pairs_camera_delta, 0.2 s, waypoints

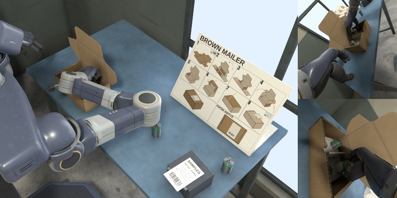R -234 -60 1386, 33 44 83, -7 -87 49, 27, tips 17 25 124, 25 67 125, 6 66 125, -10 43 56, -22 42 51. L -501 -192 1431, 20 53 82, -98 3 22, 45, tips 15 -17 125, 24 -77 125, 6 -77 126, -10 -40 66, -21 -39 60. Base. Camera 1864, 0 -67 -75

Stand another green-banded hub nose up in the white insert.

R: position x=+1 y=+0 z=+3 rotation rx=-3.1 ry=-1.9 rz=+1.7 grip=-14 thumb thumb_x=+4 thumb_y=+40 thumb_z=-18 index index_x=-5 index_y=-21 index_z=-7 middle middle_x=+0 middle_y=-18 middle_z=-8 ring ring_x=+0 ring_y=+0 ring_z=+0 little little_x=+0 little_y=+0 little_z=+0 | L: position x=+0 y=+0 z=-1 grip=+1 thumb thumb_x=+0 thumb_y=+0 thumb_z=+0 index index_x=+0 index_y=+0 index_z=+0 middle middle_x=+0 middle_y=+0 middle_z=+0 ring ring_x=+0 ring_y=+0 ring_z=+0 little little_x=+0 little_y=+0 little_z=+0 | base forward=+1 left=+0 turn_left=+0.0
